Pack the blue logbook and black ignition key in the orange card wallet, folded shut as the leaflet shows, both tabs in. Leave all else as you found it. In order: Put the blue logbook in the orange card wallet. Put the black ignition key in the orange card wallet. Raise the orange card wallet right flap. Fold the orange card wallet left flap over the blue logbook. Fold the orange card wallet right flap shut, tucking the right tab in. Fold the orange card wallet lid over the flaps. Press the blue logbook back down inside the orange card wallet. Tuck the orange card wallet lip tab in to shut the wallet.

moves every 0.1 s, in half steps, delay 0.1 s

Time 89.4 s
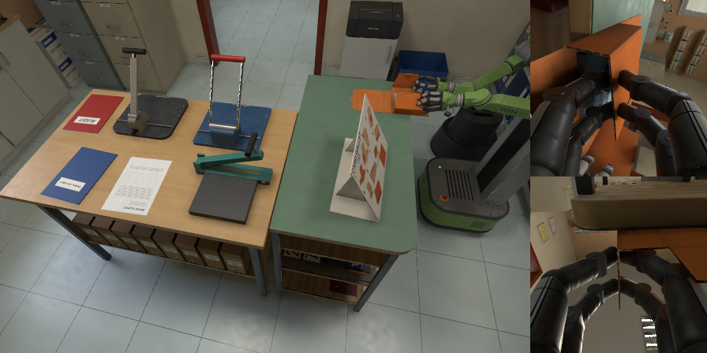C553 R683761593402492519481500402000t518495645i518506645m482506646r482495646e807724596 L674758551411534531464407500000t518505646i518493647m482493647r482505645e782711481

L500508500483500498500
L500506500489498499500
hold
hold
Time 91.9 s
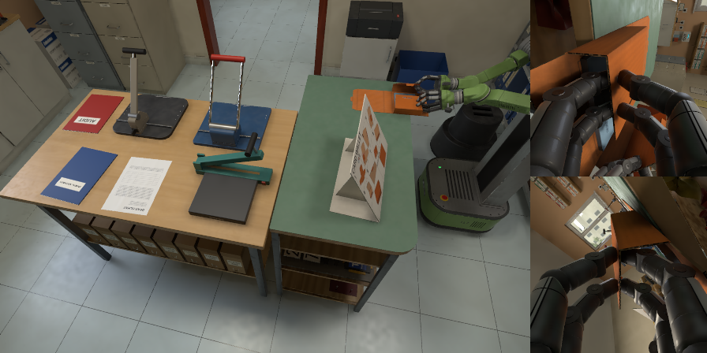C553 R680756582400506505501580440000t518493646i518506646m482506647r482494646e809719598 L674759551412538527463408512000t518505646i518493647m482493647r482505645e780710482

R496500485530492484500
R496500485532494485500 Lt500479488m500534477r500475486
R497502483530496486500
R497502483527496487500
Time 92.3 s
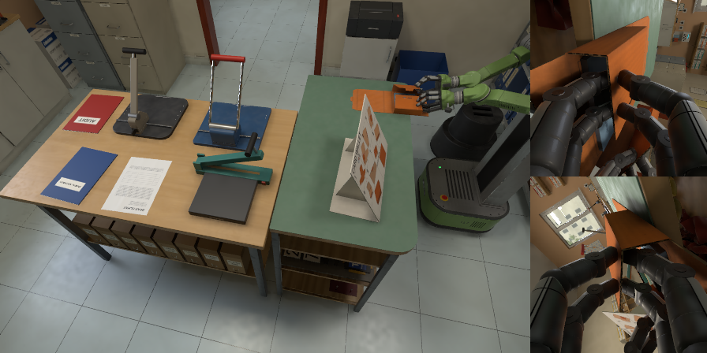C553 R680756579401516503513590459000t518494646i518506646m482507647r482494646e808713598 L674759551412538527463408512000t518505646i518493647m482493647r482505645e780710482

R498502486522498487500
R497502487520498488500e479464496 Le500502500
R498502490514498489500
R499502493512498490500
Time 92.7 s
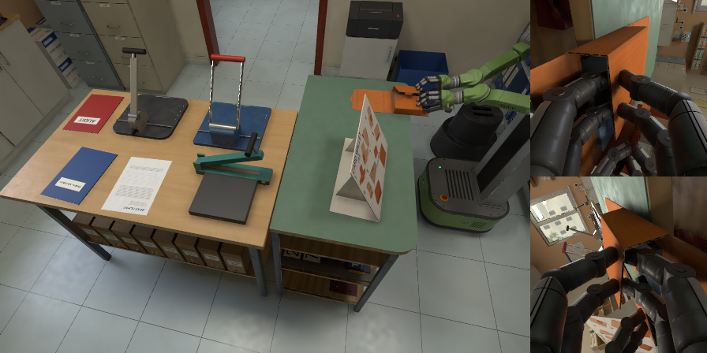C553 R679757576403523505521594473000t518494646i518507646m482507647r482494646e804707598 L674759551412538527463408512000t518505646i518493647m482493647r482505645e780710482

R499502497510498489500t500509496m500482491r500516493
R500502500509498491500 Li500534477r500476486
R500502500508498493500
R500502500507500495500
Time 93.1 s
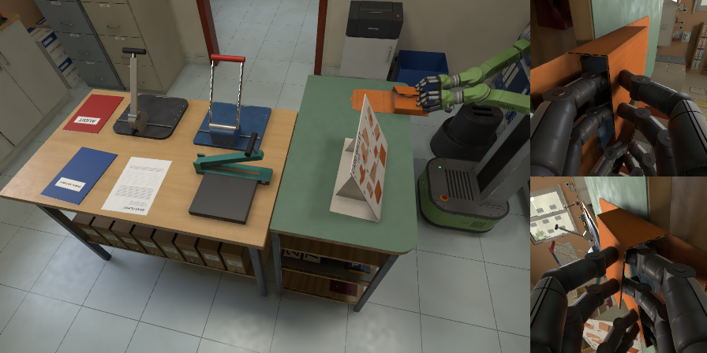C553 R679757576404528505527594479000t518494646i518507646m482507647r482494647e803704597 L674759551412538527463408512000t518505646i518493647m482493647r482505645e780711482

R500500500504500496500
hold
hold
hold
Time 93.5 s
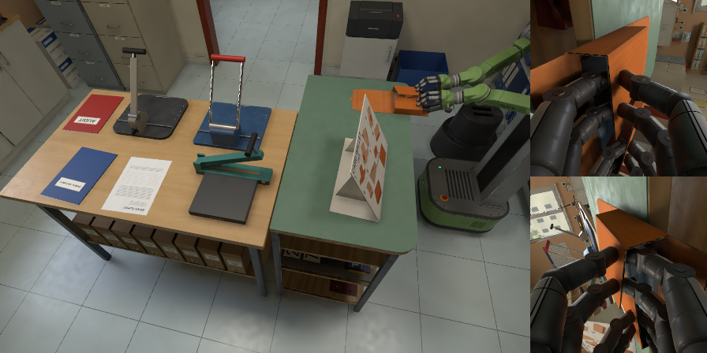C553 R679758576405530505529594481000t518494646i518507646m482507647r482494647e802702597 L674759551412538527463408512000t518505646i518493647m482493647r482505645e780710482

hold
hold
R497500501
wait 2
Lt500479489m500534476r500476487
hold
R500500500 L500502500
R501500503501500498500 L501502503
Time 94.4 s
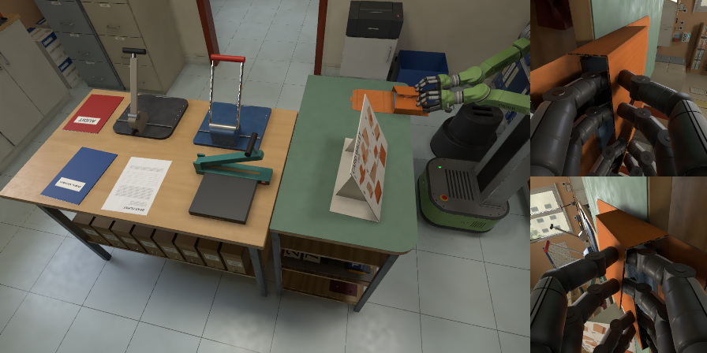C553 R679758576405530505529594481000t518494646i518507646m482507647r482494647e802703597 L674759551412538527463408511000t518505646i518493647m482493647r482505645e780711482

R500502504504500496500
R500502504508500493500
R500500500509500491500
R500502500510498489500
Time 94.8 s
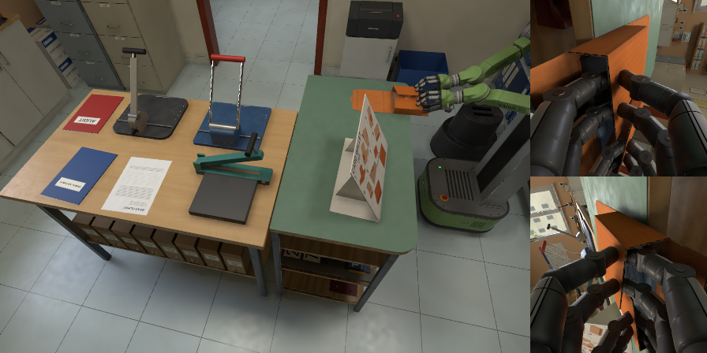C553 R679758577406533506532594485000t518494646i518507647m482507647r482494647e801700597 L674759552412538527463408512000t518505646i518493647m482493647r482505645e780711482

R500502500509498491500e494490499
hold
hold
Rt500508496i500483490m500481490r500515493
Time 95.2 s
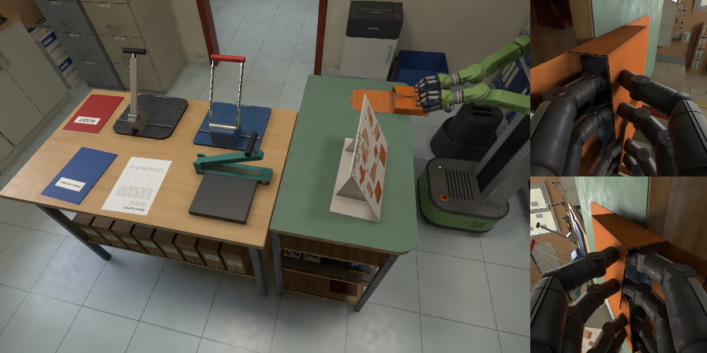C553 R679758577407537507536593489000t518494646i518507647m482507647r482494647e801699596 L674759552412538527463408512000t518505646i518493647m482493647r482505645e780711482

hold
R501500498503500499500
R499502497506500496500
R499502497507502495500 Li500534476m500535475r500477487
R499502497509502496500e496504500 Le499490502
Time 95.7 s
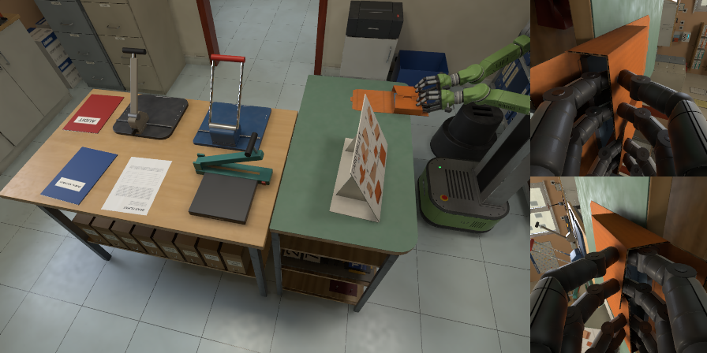C553 R679759576408538508537592492000t518494645i518507646m482507647r482494646e799698596 L674759552412538527463408512000t518505646i518493647m482493647r482505645e780711482

R499502497510500498500
R499502497510500498500
R499502497508500497500
hold
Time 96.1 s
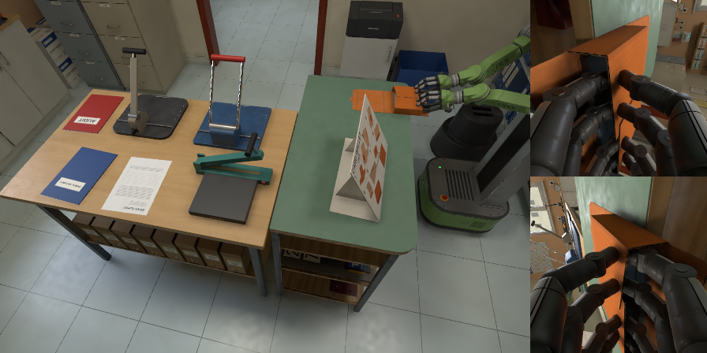C553 R679759576408539511539592498000t518494645i518507646m482507647r482494646e799699596 L675760552412538527463408512000t518505646i518493647m482493647r482506645e780710482

Rt500507497m500480489
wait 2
B503500500
B512500500
B519500500
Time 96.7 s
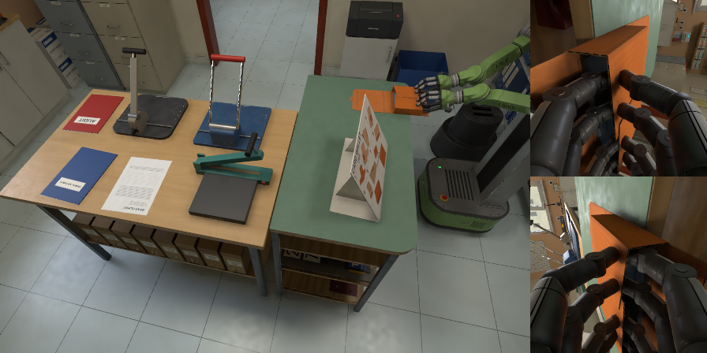C553 R679759576408539511539592498000t518494645i518507646m482507647r482494646e797699597 L674759552412538527464408512000t518505646i518493647m482493647r482505645e778710483

B517500500
hold
hold
hold
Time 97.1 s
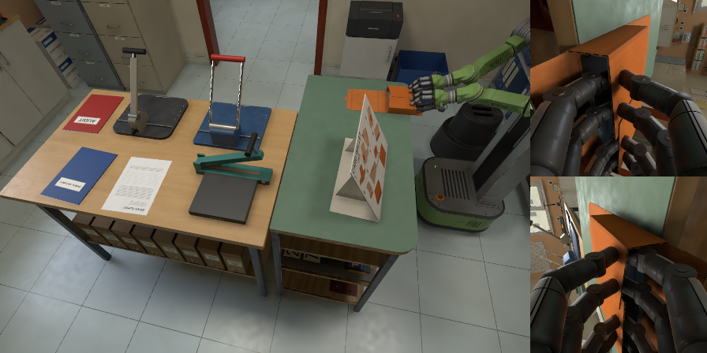C553 R671759577409539511539592498000t518493646i518507646m482507647r482494646e792699598 L667760553412539526463408512000t518506646i518494647m482493647r482505645e773710484

hold
Lt500479489r500478488
hold
hold
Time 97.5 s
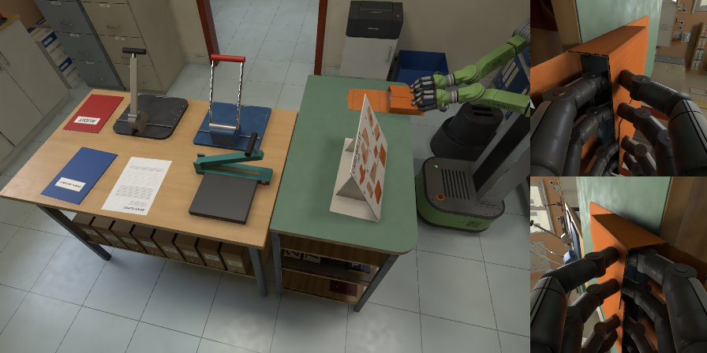C553 R674759577408539511539592499000t518494646i518507646m482507647r482494646e793699598 L669759553411538527464408512000t518506646i518494647m482493647r482505645e774710484

hold
hold
hold
R503498499500500500500t500505498i500489495m500488494r500509496 L503498499500500500500t500487494i500522487m500523486r500486494
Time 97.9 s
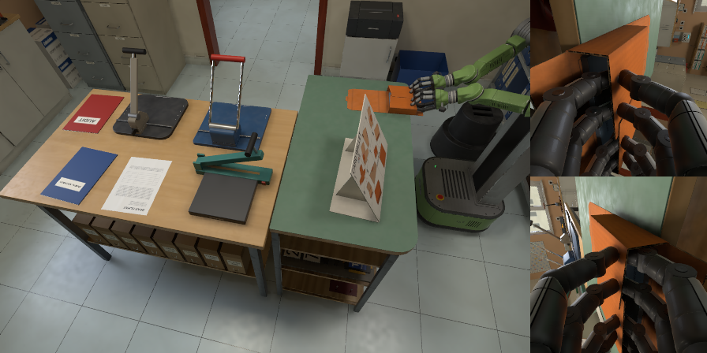C553 R673759577409539511539592498000t518494646i518507646m482507647r482494646e793699598 L668760553412538526463408512000t518506646i518494647m482493647r482505645e774710484

R500500500t500501499i500498499m500498499r500502499 Lt500498499i500504498m500504498r500497499
R500500500t500499500i500501500m500501500r500499500 L500500500t500501500i500499500m500499500r500501500
Rt500498500i500501500m500501500r500499500 Lt500502500i500499500m500499500r500502500
Rt500498500i500501499m500501499r500498500 Lt500502500i500499500m500499500r500502500
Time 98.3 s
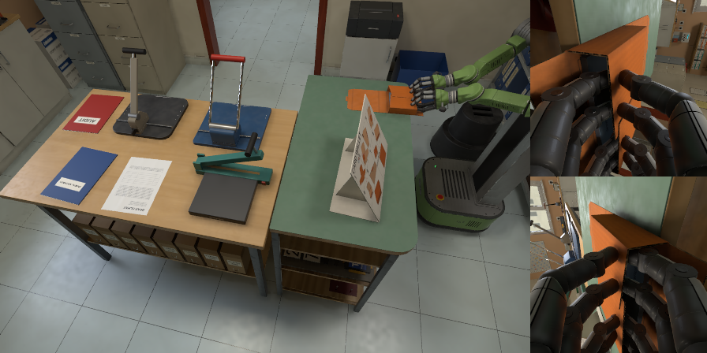C553 R673759577408539511539592498000t518493645i518509647m482508648r482493646e793699598 L668760553411538526464408512000t518507646i518492647m482491648r482506645e774710484

Rt500497500i500502499m500502499r500497500 Lt500503500i500499499m500499499r500503500
Rt500494500i500505499m500507499r500493500 Lt500507500i500494499m500493499r500508500
Rt500496501i500505500r500493500 Lt500507500m500494499r500508501
Rt500497501m500504500r500496500 Lt500504500i500496500m500496500r500505501
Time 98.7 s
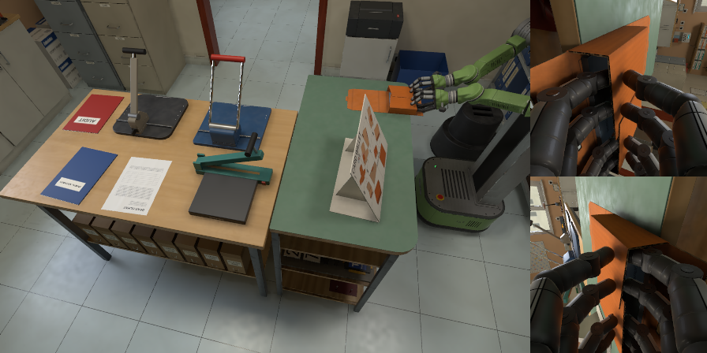C553 R673759577409539511539592498010t518487646i518513646m482514647r482487646e793699598 L668760553412538526463408512011t518514647i518487647m482486647r482513646e774710484

Lm500499500
Rt500499500
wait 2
R519498498 L518496496
R536494496 L536494491
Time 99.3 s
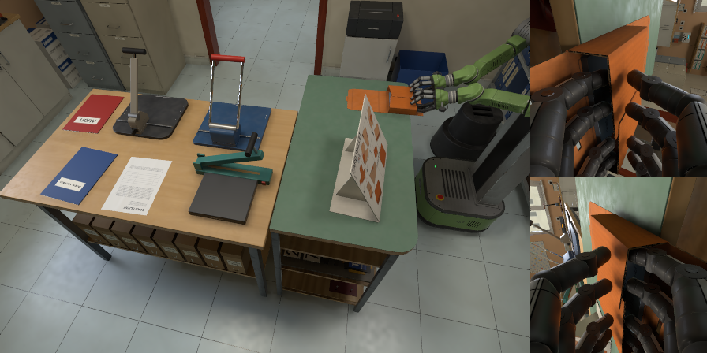C553 R673759577409539511539592498013t518486646i518515646m482515647r482485646e793699598 L669760553412538526463408512013t518515647i518486647m482485647r482515646e774710484

R545492496e533502523 L545494487e510494480
R543494495e536514527 L540494487e515502465
R528496498 L526496493
R509498500 L510498498
